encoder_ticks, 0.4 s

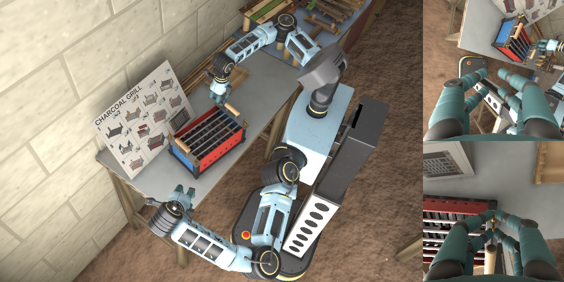R joints 100 36 -99 106 -84 85 -6, 445 -100 941, 2 0 -100, -25 -97 0, 0, tips 18 -7 130, 19 8 130, -19 4 130, -19 -5 130. L joints 123 109 -91 102 -51 112 -67, 302 432 1100, 13 -63 -77, 14 -75 64, 15, tips 19 15 131, 19 -16 131, -19 -16 131, -19 16 131. Torso joints 659. Base. Camera 27 850 2157, 24 -51 -83, -89 -46 3
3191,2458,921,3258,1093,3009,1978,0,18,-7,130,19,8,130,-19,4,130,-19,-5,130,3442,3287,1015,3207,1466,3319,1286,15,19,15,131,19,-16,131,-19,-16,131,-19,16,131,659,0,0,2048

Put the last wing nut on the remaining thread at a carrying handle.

3194,2445,913,3246,1097,3012,2405,0,18,-2,128,20,1,126,-19,-2,126,-19,1,126,3404,3263,1007,3343,1407,3231,1417,0,19,5,129,19,-5,128,-19,-4,128,-19,4,128,659,0,0,2048
